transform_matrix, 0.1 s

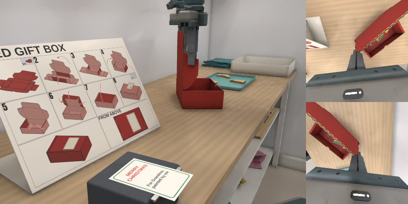R 667 -98 181, -1 -1 -100, 88 -48 -1, 2. L 559 125 180, -1 -1 -100, -16 -99 1, 2. Base. Camera 299 1039 315, 39 -87 -29, -91 -41 0
right matrix: 0.480 0.877 -0.012 0.667 0.877 -0.480 -0.011 -0.098 -0.015 -0.005 -1.000 0.181; gripper: 0.002
left matrix: 0.987 -0.159 -0.013 0.559 -0.159 -0.987 -0.005 0.125 -0.012 0.007 -1.000 0.180; gripper: 0.002
base: 0.000 0.000 0.000

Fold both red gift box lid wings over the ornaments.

right matrix: 0.715 0.699 -0.015 0.658 0.699 -0.715 -0.007 -0.091 -0.016 -0.006 -1.000 0.181; gripper: 0.000
left matrix: 0.990 0.136 -0.024 0.560 0.136 -0.991 -0.006 0.114 -0.024 0.003 -1.000 0.180; gripper: 0.000
